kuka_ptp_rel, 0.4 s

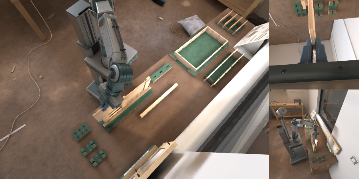R joints 47 5 9 94 -31 69 -108, 367 -376 393, -10 -51 -85, 98 -21 1, 5. Torso joints 472. Base. Camera 560 -458 1041, -19 35 -92, 81 59 5

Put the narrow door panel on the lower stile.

PTP_REL {A1 -2.77, A2 -5.48, A3 1.72, A4 7.06, A5 0.01, A6 0.74, A7 4.84}
GRIP(0.0)
